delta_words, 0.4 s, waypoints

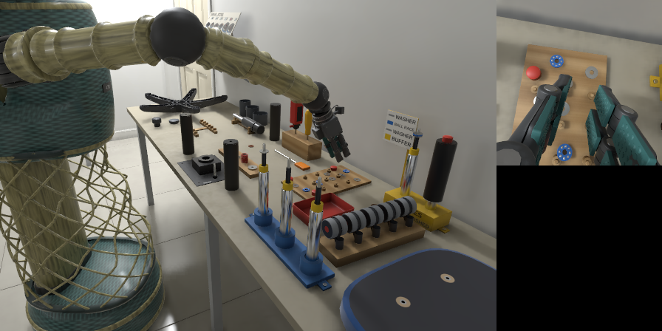R 308 442 1077, 46 87 16, 33 0 -94, 29. Base. Camera 561, 0 42 91, 100 0 0

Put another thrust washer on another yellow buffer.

R right 43 down 48 away 41 tipnear 1 ccw 1 tipleft 2 B500500500
